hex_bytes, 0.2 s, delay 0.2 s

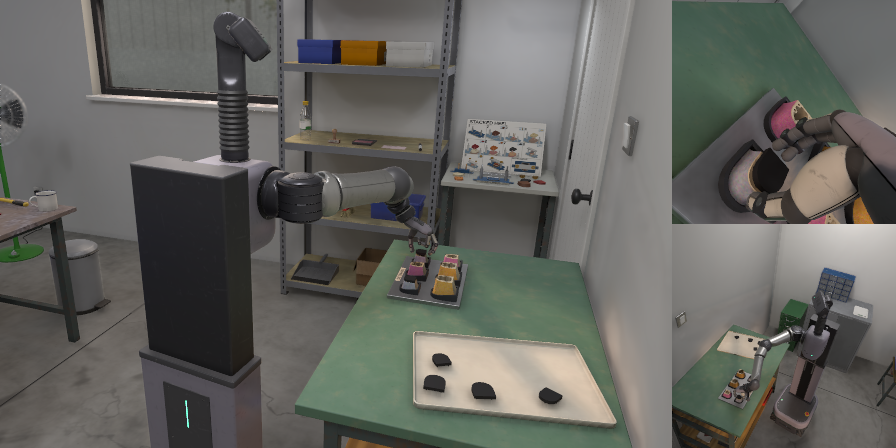R 282 626 1572, 2 100 1, 96 -2 -28, 42, tips 13 12 105, 20 67 106, 5 66 105, -8 34 54. Base. Camera 1505, 1 33 94, 100 -2 0

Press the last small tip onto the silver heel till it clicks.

7F8807801800800800782800800800800800800800800800800800800800800800
